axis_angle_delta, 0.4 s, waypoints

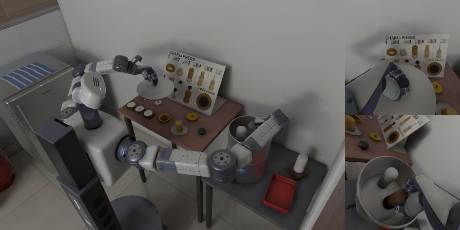R 541 -564 289, 0 0 -100, 75 66 0, 26, tips 15 19 124, 15 75 125, 7 45 62, -10 42 56, -22 42 51. L 518 48 432, 14 -53 -84, -97 -26 0, 25, tips 15 -26 125, 20 -67 125, 4 -65 126, -12 -57 120, -28 -62 110. Base. Camera -380 -789 1210, 59 48 -65, 57 -82 -8

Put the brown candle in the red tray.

right position: 0.0 0.0 5.3; rotation: -0.02 -0.02 -1.00 12.4; gripper: 1.1; thumb: 0.1 2.2 -0.5; index: 0.3 -2.3 -0.6; middle: 0.0 0.0 0.0; ring: 0.0 0.0 0.0; little: 0.1 -0.1 0.1
left position: -0.1 0.0 0.1; gripper: 1.0; thumb: 0.4 -2.6 -0.9; index: 0.0 1.7 -0.6; middle: 0.1 0.8 -0.3; ring: -0.1 -0.3 0.1
base: 0.0 0.0 0.0
